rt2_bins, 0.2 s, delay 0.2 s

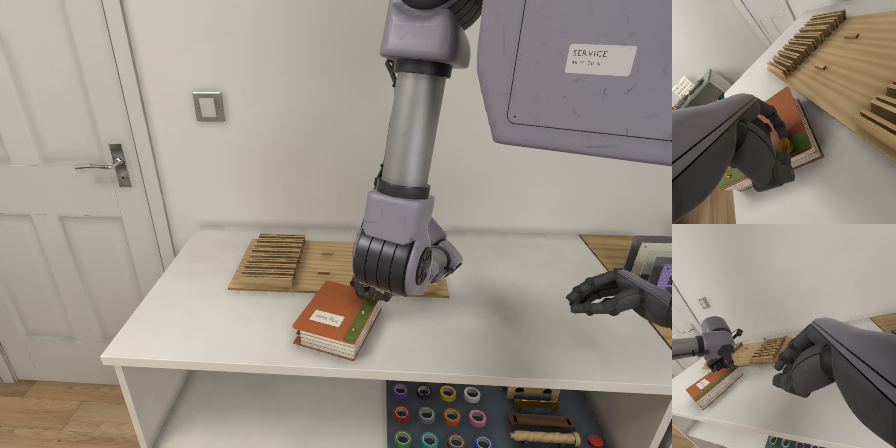R 212 -16 194, -19 83 -53, 92 34 20, 4, tips 15 37 125, 21 57 125, 5 57 125, -12 57 122, -30 58 110. L 218 386 52, -1 0 -100, 24 -97 0, 6, tips 15 -31 108, 22 -61 109, 5 -44 67, -12 -41 59, -27 -38 54. Base. Camera -551 30 690, 77 45 -46, 50 -87 -2

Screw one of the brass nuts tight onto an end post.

0 128 128 128 128 128 128 243 128 128 128 128 128 128 128 128 128 128 128 128 128 128 128 129 128 128 128 128 47 255 128 128 128 128 128 128 128 128 127 128 128 127 128 127 127 128 128 128
